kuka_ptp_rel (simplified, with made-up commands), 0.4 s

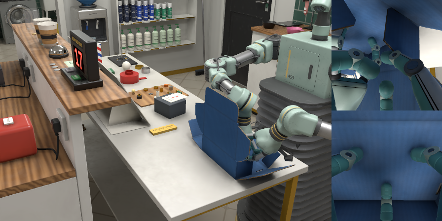R joints 82 0 -93 83 -130 104 172, 465 84 796, 0 0 -100, 52 85 0, 69, tips 0 -44 146, 38 23 145, -34 19 145. L joints 60 54 -60 111 -116 76 93, 502 170 857, 24 -55 -80, 49 78 -39, 10, tips 0 -1 146, 16 -9 108, -16 -10 108. Torso joints 285. Base. Camera 1259 970 1531, -43 -80 -42, -88 47 0

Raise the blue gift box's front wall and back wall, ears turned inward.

R: PTP_REL {A1 2.55, A2 0.27, A3 1.02, A4 1.05, A5 1.42, A6 1.91, A7 -0.43}
R: GRIP(66.6)
R: SET_thumb({thumb_x 0.0, thumb_y 4.0, thumb_z 0.3})
R: SET_index({index_x -3.9, index_y -1.9, index_z 0.9})
R: SET_middle({middle_x 5.1, middle_y -3.2, middle_z 0.4})
L: PTP_REL {A1 -0.09, A2 0.06, A3 0.03, A4 0.06, A5 -0.03, A6 -0.06, A7 -0.01}
L: GRIP(19.5)
L: SET_thumb({thumb_x 0.0, thumb_y 2.2, thumb_z 1.0})
